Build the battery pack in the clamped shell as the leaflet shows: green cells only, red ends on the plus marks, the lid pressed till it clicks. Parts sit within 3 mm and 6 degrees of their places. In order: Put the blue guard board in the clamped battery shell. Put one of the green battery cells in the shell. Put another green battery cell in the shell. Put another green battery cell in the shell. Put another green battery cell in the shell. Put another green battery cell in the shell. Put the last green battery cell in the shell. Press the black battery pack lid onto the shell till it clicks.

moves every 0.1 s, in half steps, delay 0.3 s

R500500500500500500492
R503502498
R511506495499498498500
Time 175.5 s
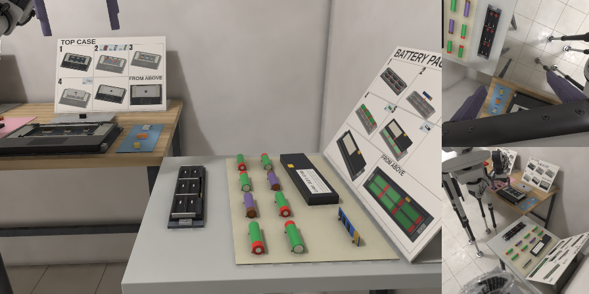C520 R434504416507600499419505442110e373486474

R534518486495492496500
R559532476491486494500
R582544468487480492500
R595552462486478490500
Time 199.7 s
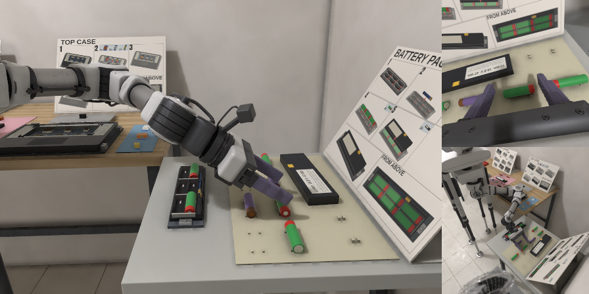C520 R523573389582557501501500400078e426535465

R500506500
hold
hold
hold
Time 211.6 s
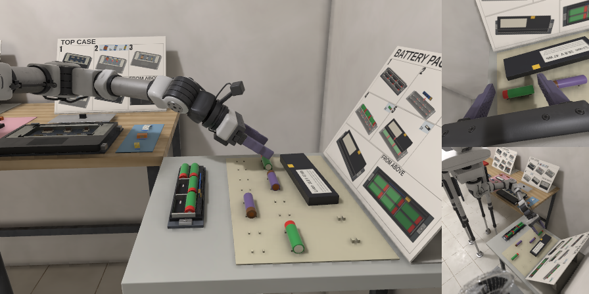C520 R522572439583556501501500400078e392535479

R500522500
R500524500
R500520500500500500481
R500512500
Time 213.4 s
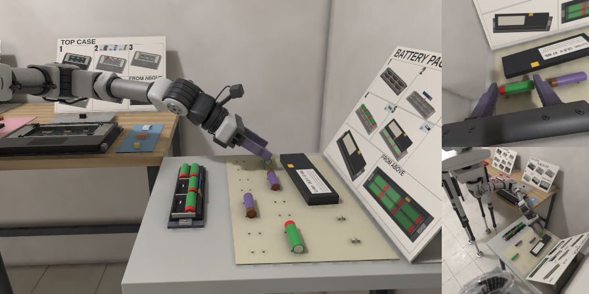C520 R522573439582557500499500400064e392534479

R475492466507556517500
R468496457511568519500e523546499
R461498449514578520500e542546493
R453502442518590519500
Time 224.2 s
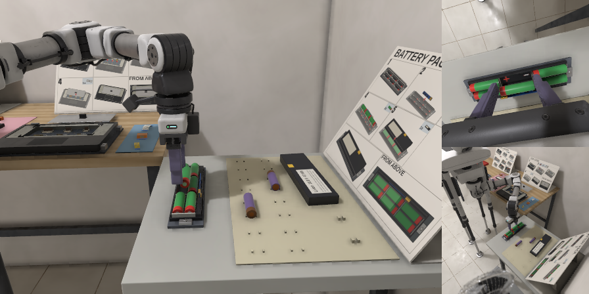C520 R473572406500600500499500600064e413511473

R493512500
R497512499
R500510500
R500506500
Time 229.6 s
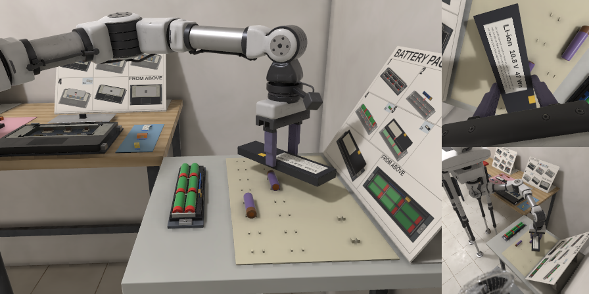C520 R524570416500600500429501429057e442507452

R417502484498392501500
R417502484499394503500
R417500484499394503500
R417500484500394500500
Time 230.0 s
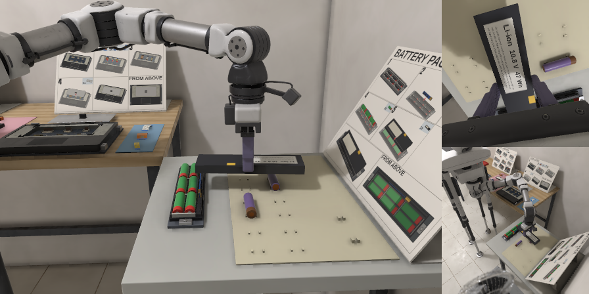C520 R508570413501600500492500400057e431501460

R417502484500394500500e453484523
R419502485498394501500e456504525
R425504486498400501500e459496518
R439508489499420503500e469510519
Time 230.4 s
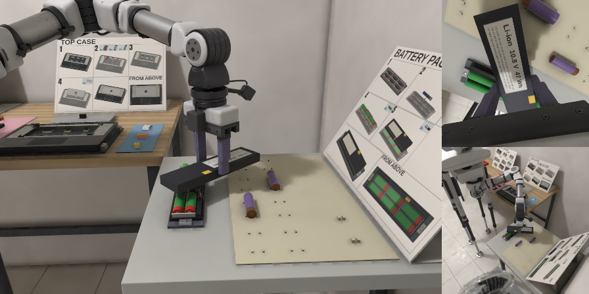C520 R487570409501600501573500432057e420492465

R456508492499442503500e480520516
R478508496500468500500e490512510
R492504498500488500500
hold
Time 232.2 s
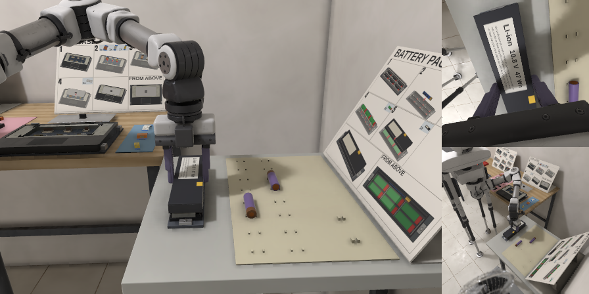C520 R478575406500600502600500501057e416497468

hold
hold
hold
R500508500
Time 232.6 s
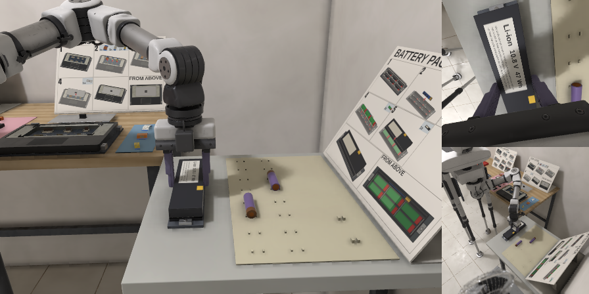C520 R478577406500600502600500501057e417498468

R500514500
R500518500
R500522500
R500524500
hold
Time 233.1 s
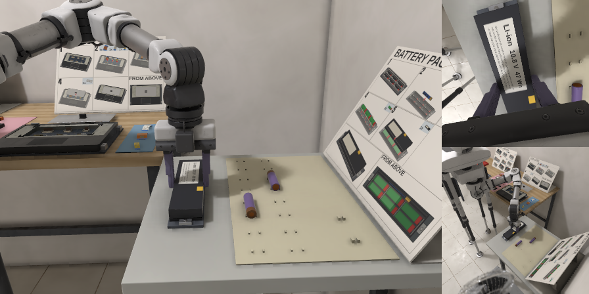C520 R478578406500600501600500501057e417498468

hold
R501514502
R500508500
R502502499
R502496499
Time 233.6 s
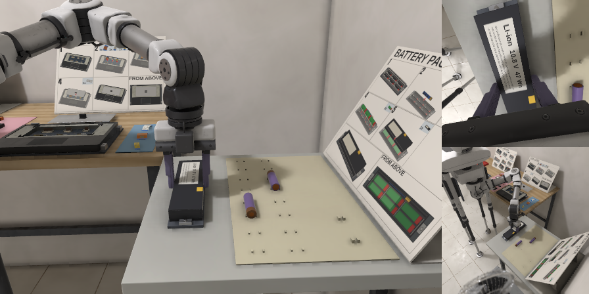C520 R478578406500600501600500501057e417499468

hold
hold
R500500500500500500500
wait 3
R500500500500500500513
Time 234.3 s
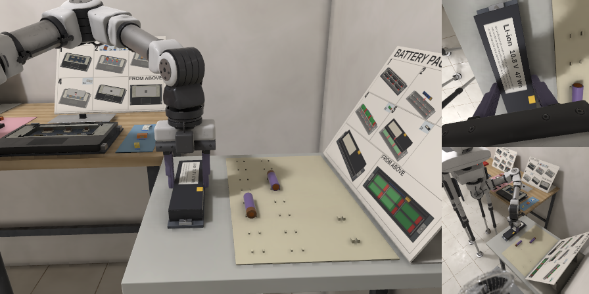C520 R478578406500600501600500501057e417498468

hold
hold
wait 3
R500492500
R500476500
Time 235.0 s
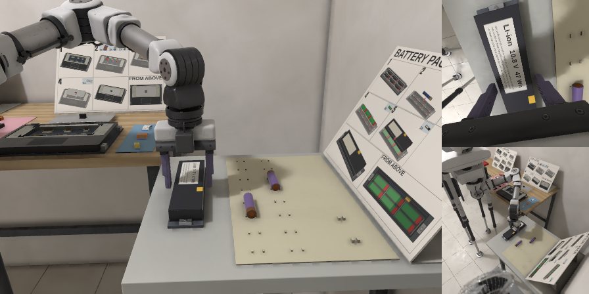C520 R478578406500600501600500501070e417498468

R497456499500500500508
R491440501
R483432500
R473436499e473486506
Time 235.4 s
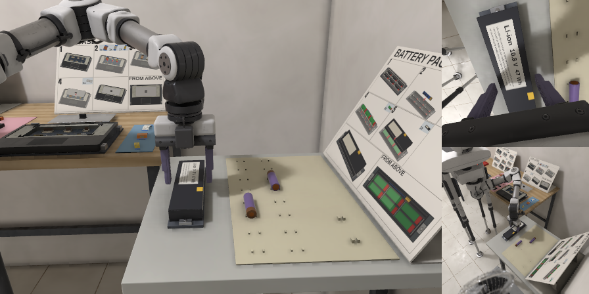C520 R478574406500600501600500501077e416497468

R470448499e477510513
R476464500e484512511
R483478500e489502505
hold
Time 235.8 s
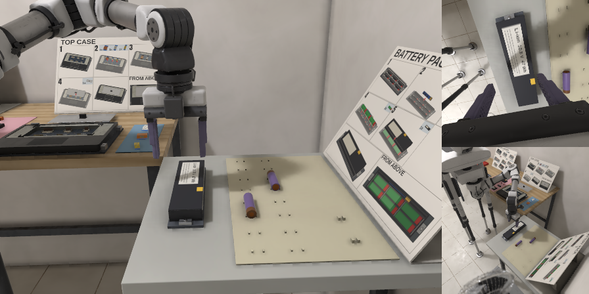C520 R474560406500600501600500501078e411491469

hold
R500500500
hold
hold
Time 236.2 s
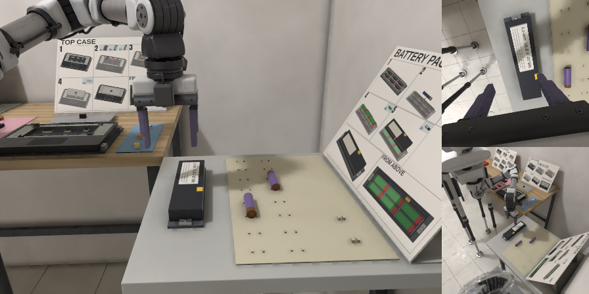C520 R471556406500600501600500501078e408493470

hold
hold
hold
hold
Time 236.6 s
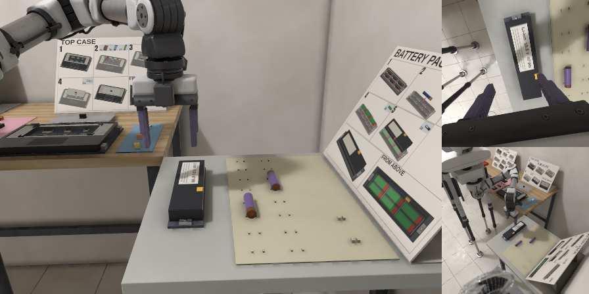C520 R471556406500600501600500501078e408493470

hold
hold
hold
hold
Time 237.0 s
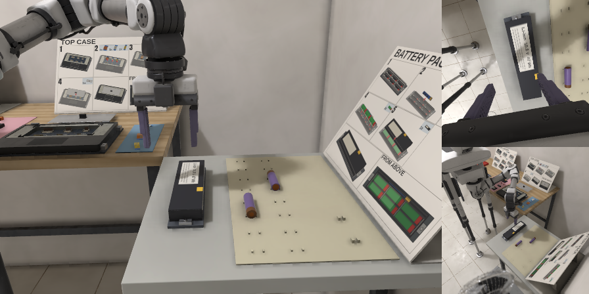C520 R471556406500600501600500501078e408493470

done
